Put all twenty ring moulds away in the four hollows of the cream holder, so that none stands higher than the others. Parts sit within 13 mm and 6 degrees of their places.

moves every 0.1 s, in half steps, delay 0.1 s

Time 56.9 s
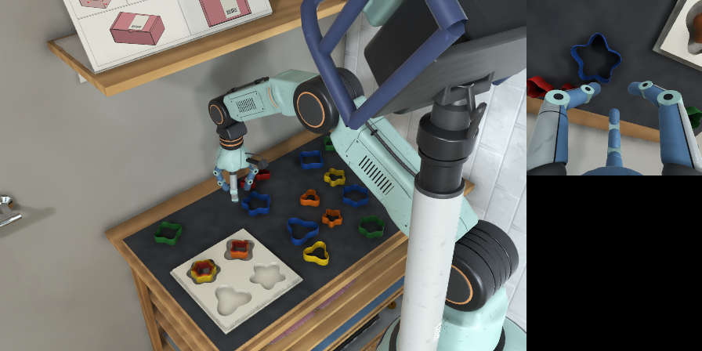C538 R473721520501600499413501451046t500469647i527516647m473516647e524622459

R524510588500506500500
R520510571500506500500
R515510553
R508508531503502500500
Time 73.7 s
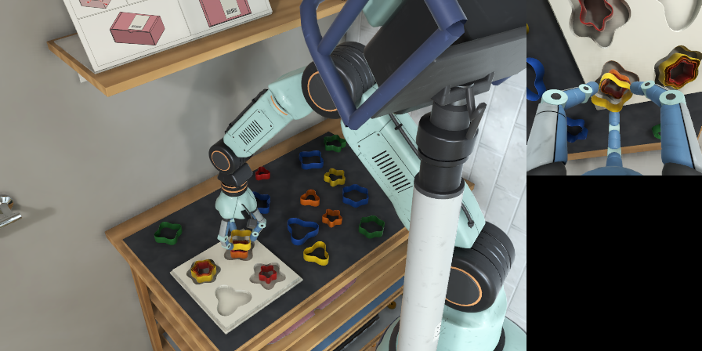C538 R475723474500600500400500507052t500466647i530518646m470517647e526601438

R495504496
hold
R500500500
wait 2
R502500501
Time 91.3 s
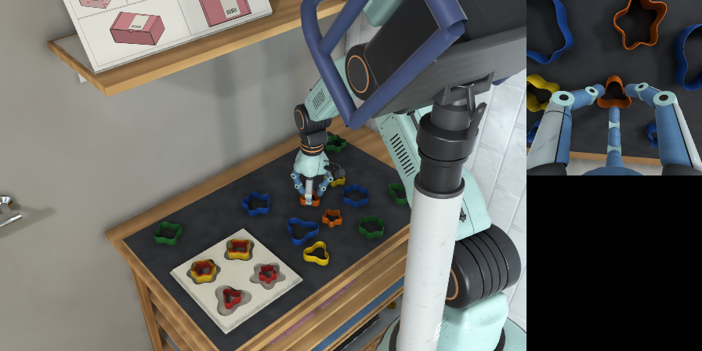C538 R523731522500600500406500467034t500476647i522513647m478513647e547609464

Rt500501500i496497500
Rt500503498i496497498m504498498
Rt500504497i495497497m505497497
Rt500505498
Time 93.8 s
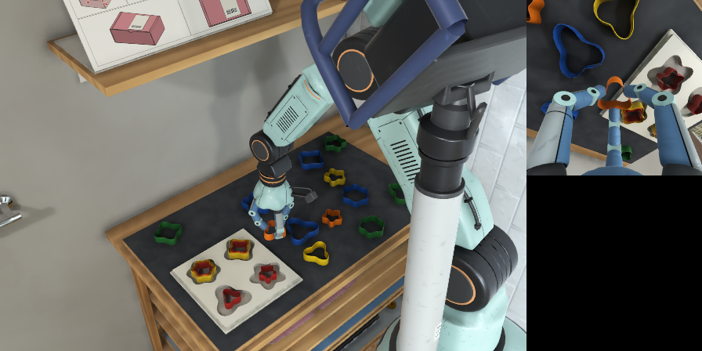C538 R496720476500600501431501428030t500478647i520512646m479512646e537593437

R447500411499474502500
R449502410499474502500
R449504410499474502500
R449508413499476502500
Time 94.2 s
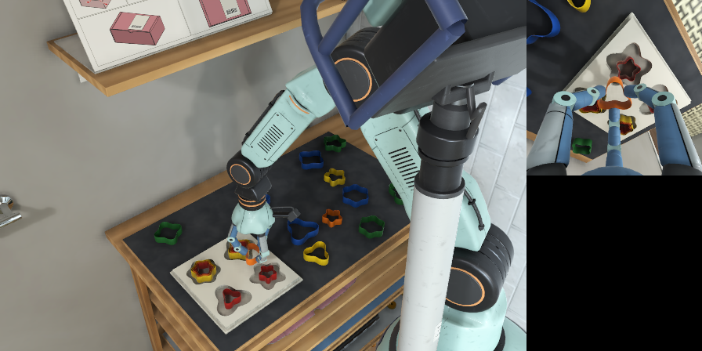C538 R485720457500600500446500416030t500478647i520512646m479512646e532591429

R453510420497476500500
R462510435497480500500
R471510451500486500500
R482510471500492500500
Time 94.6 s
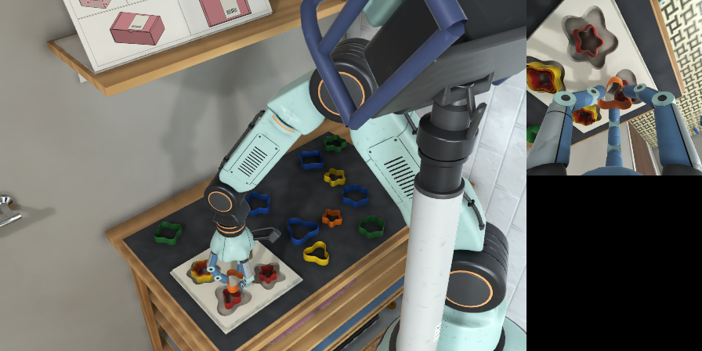C538 R475722440500600500461500408030t500478647i520512646m479512646e526593422

R491506486499496502500
hold
hold
hold
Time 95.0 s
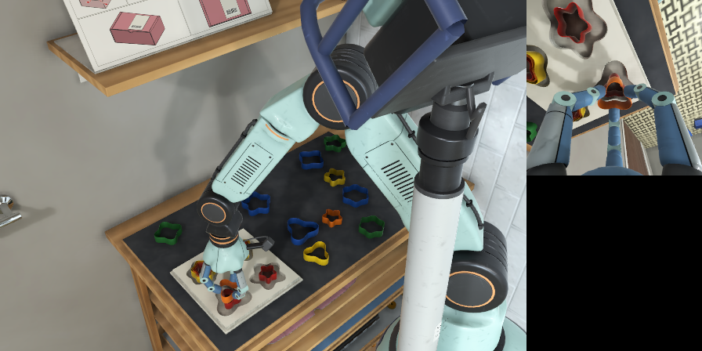C538 R472723436500600500465500406030t500478647i520512646m479512646e524594420

hold
hold
R500502500503498500500
hold
R501504498503498500500
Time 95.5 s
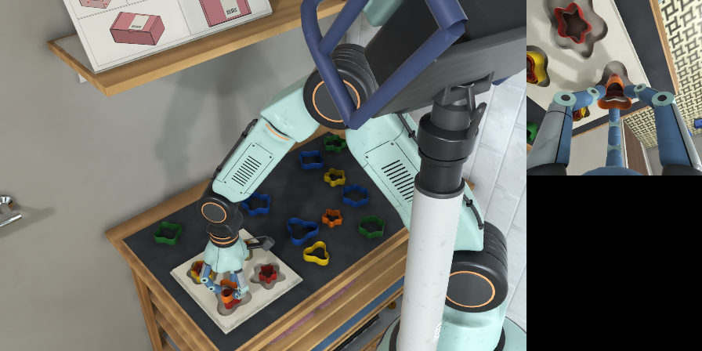C538 R472724436500600500466500406030t500478647i520512646m479512646e524594420

R500508500
R500514500
R500518500
R502518501
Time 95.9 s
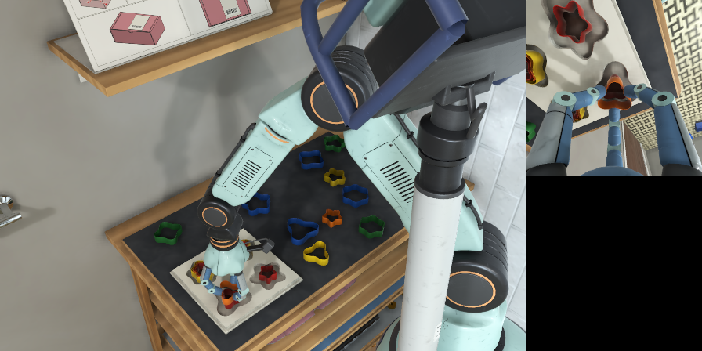C538 R472725436500600502466502406030t500478647i520512646m479512646e523595420

R502516501
R500514500
R498512499m504497499
hold
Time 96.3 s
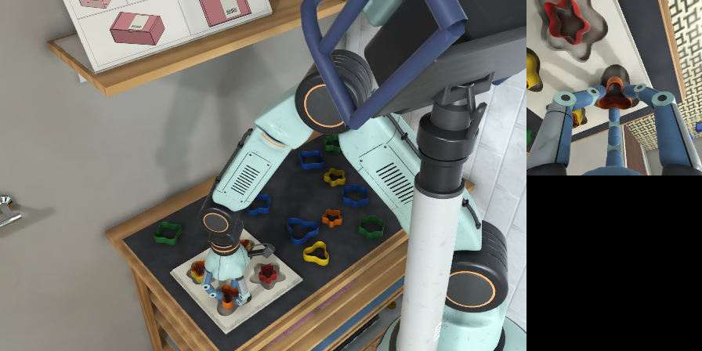C538 R472729436500600502466502406030t500478647i520512646m479512646e521597421

R500502500
hold
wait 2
R500502500t500502499i498499499m502498499
Rt500501500i499500500m501500500
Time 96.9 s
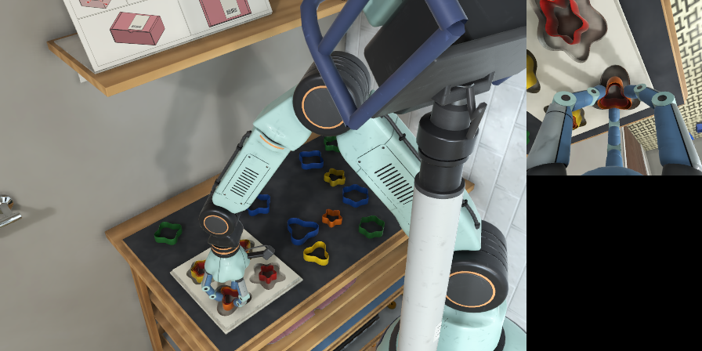C538 R472730436500600502466502406031t500478647i520512646m479512647e520597421

Rt500498500i502501500m498501500
Rt500496500i504502500m496502500
Rt500496500
Rt500496500i502501500m498501500
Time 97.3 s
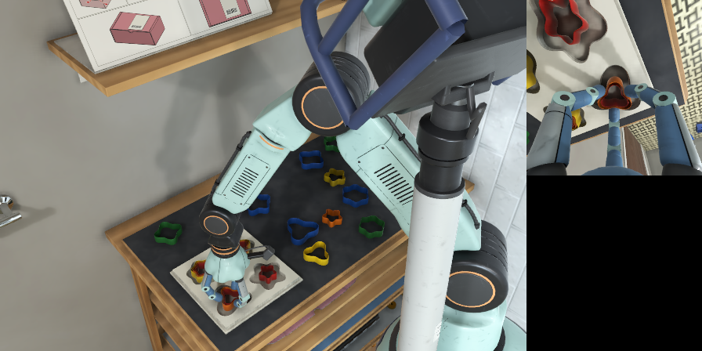C538 R472730436500600502466502406035t500476647i522513646m477513647e520597421

Rt500498500
R500496500
R500492500
R500486500
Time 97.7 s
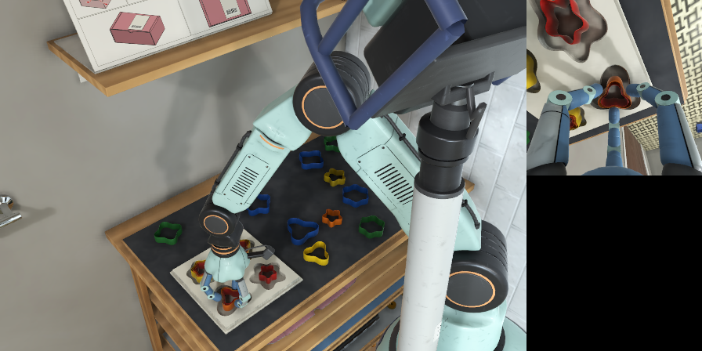C538 R472730436500600502466502406040t500472647i524514646m475514647e520597421

R500482500
R503478503500502500500
R508476507t500494500i505502501m495503500
R520478520500508500500t500492500i507503501m494504500
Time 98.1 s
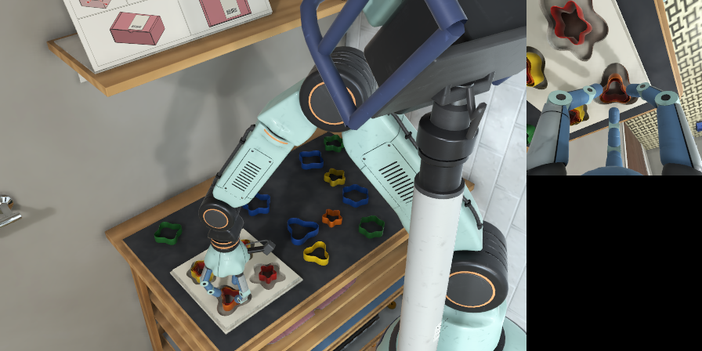C538 R472725436500600502465502406040t500472647i524514646m475514647e522595420

R532482533500514500500i506503500
R549486551500520500500t500497500
R561492564500526500500
R569496570498530499500
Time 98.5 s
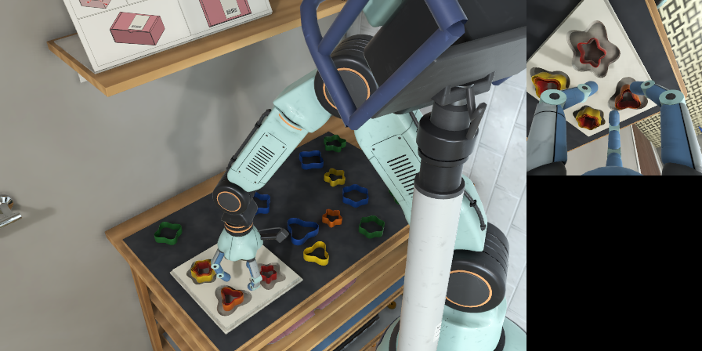C538 R481722445500600502455501411054t500465647i530517647m470518647e528591422

R572498573498530499500
R575500576501530498500
R573500574501530498500
R573500574500530500500
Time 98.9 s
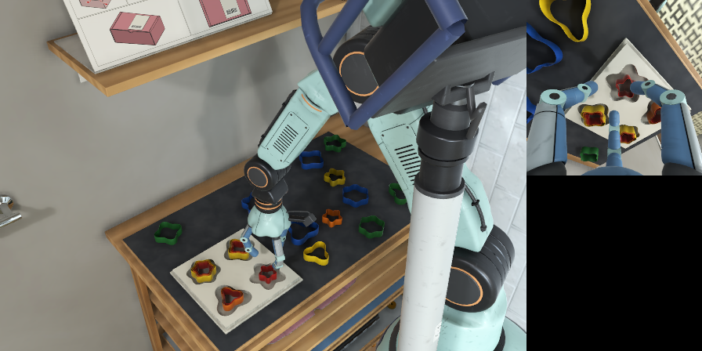C538 R497722461500600501436501423054t500465647i530518646m469518647e536589429

R575500576500530500500
R575500576501530498500
R573500574501530498500
R573502574501532498500
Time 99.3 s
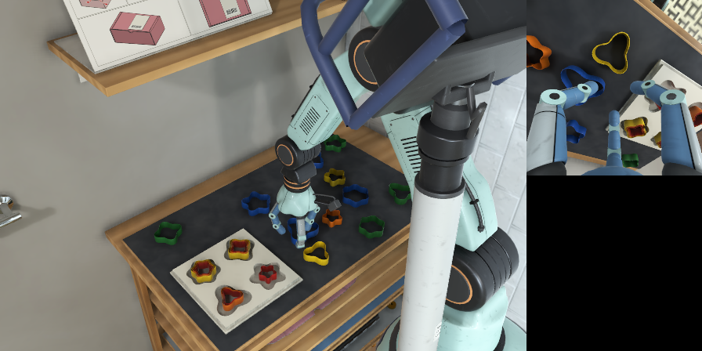C538 R513722477500600500420500440054t500465647i530518646m469518647e544589437

R570504575501530498500
R570506572498530499500
R567508566498528499500
R555510556501522498500
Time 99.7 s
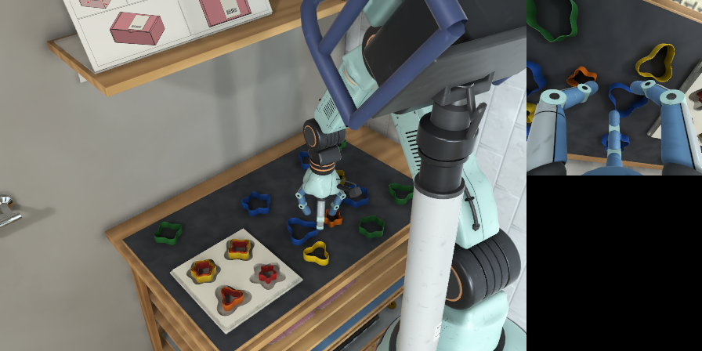C538 R528722492500600499408500460054t500465647i530518646m469518647e551591445

R540510543501516498500
R523506523501510498500
R509504511
R505502504
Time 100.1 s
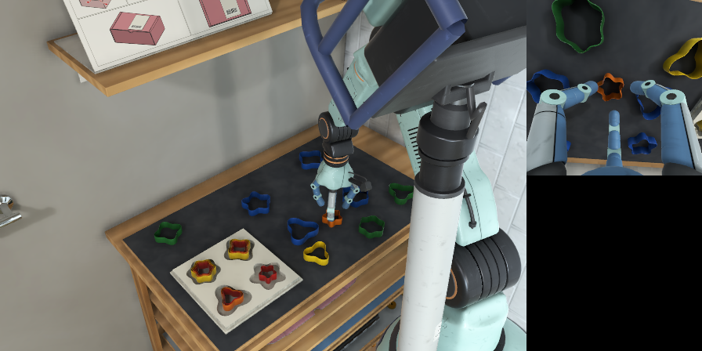C538 R536724500500600499405500470054t500465647i530518646m469518647e554593450

R502502501500502500500
hold
hold
hold
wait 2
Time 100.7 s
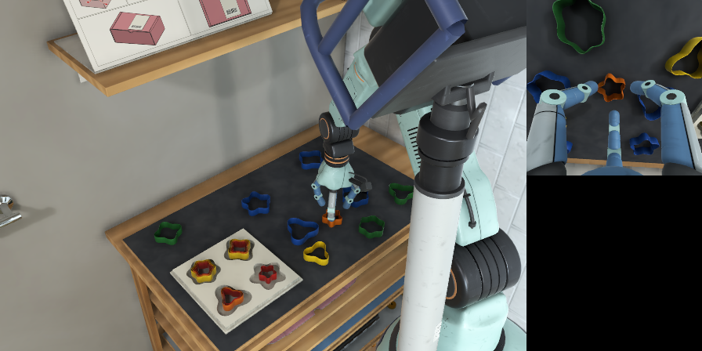C538 R536724500500600500404500471054t500465647i530518646m469518647e554594451

R500504500502498501500
R500508500
R500512500
R500516500
R500518500
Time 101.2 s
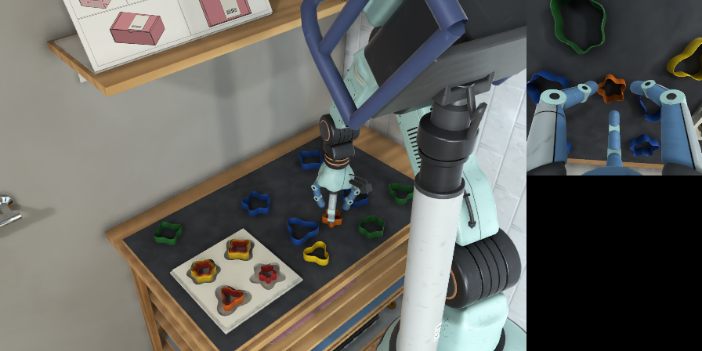C538 R536726500500600500405500470054t500465647i530518646m469518647e554594452

R500518500
R500516500
R500514500t500506500i496498500m505497500
R500514500
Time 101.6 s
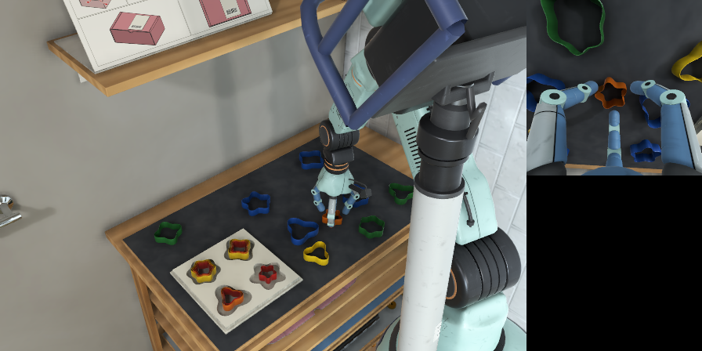C538 R536730500500600500405500470054t500465647i530518646m469518647e553596454

R500510500t500506500i496498500m505497500
R500506500t500506500i496498500m505497500
Rt500505500i496498500m505497500
Rt500501500i496498500m501500500
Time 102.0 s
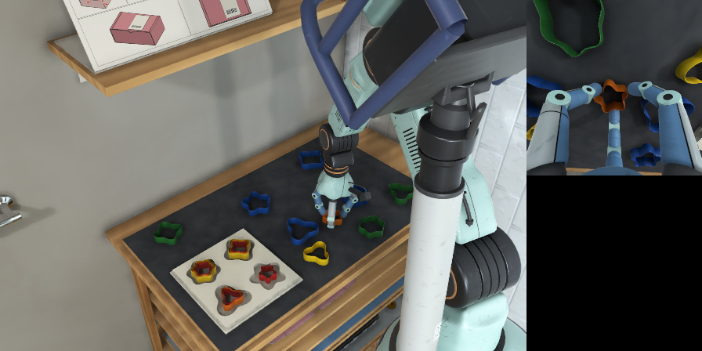C538 R536732500500600500405500470043t500471647i526515646m474515647e553598455

Rt500503499i498499500m503498499
Rt500505498i496497498m506495497
Rm507495497
hold
hold
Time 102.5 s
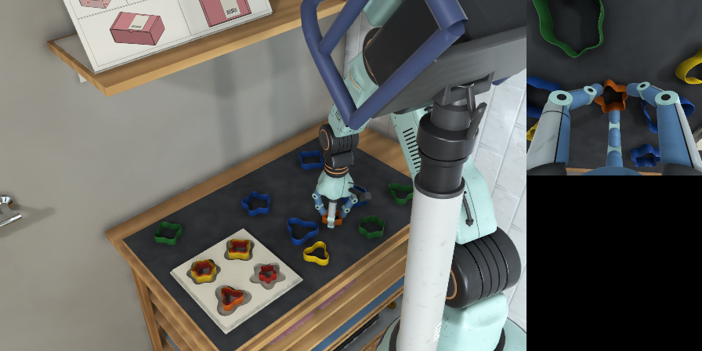C538 R536732500500600500405500470040t500473647i525514646m476515647e553598455

R500496500m505496498
R500490500
R500482500
R500476500
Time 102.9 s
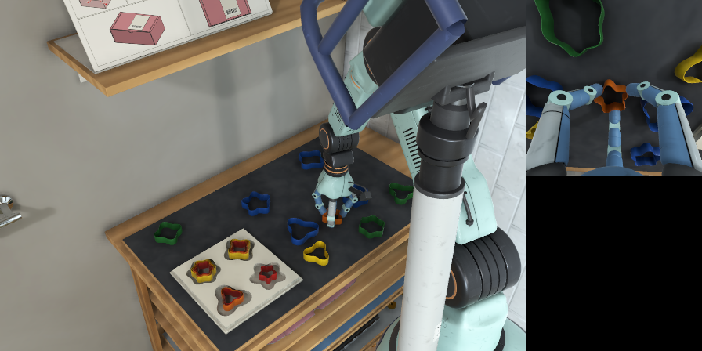C538 R536731500500600500405500470040t500473647i525514646m476515647e553597455

R497470497
R494468495
R485470484500496500500
R472474471500494500500
